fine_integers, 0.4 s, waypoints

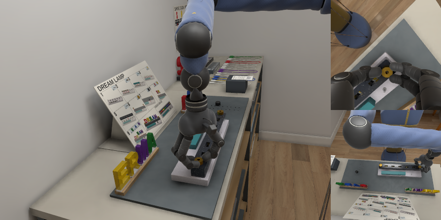R 559 202 935, -1 0 -100, 73 68 -1, 17, tips 0 -21 158, 15 18 160, -15 19 160. Base. Camera 372 836 1392, 37 -84 -39, -92 -37 -9
55916,20218,93546,-12515,-28709,27,1658,0,-2078,15844,1517,1781,16034,-1517,1879,16023,0,0,0

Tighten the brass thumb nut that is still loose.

56082,20143,93528,-2059,-31302,-58,2601,0,-2591,15842,1517,2291,16041,-1517,2279,16023,2,2,0
